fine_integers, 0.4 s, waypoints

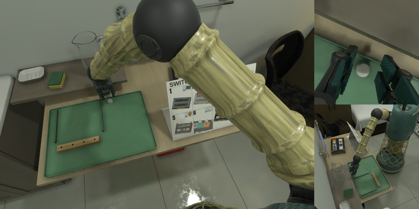R 905 -268 69, 25 -17 -95, -55 -83 0, 41. Base. Camera 367 64 800, 31 -47 -82, -83 -55 0
90550,-26798,6905,28897,-8660,4468,4086,0,0,0

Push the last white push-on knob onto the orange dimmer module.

90423,-26719,3312,28902,-8655,4467,4086,-3,9,-4
